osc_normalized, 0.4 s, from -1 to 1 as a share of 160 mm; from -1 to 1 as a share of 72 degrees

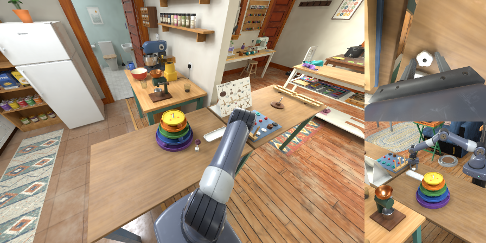R 366 -553 15, 0 1 -100, -63 78 1, 51. Base. Head -30 42. Camera 13 110 749, 65 -37 -67, -49 -87 0

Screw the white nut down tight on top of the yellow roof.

[0.003, -0.002, -0.001, 0.000, 0.000, 0.000, 1.00, 0.000, 0.000, 0.000, 0.000, 0.000]
